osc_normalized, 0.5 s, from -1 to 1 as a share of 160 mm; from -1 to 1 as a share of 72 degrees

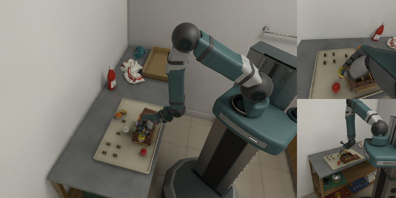R 349 -310 148, 52 9 -85, -1 -99 -11, 0, tips 15 36 124, 16 57 125, 7 44 63. Base. Camera 810 160 1047, -51 -49 -70, -74 67 6

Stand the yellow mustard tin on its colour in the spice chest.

[-0.327, -0.130, -0.023, -0.005, 0.000, -0.107, 1.00, 0.012, -0.001, -0.003, 0.000, 0.000, 0.000, 0.001, 0.006, 0.001, 0.000, 0.000, 0.000]
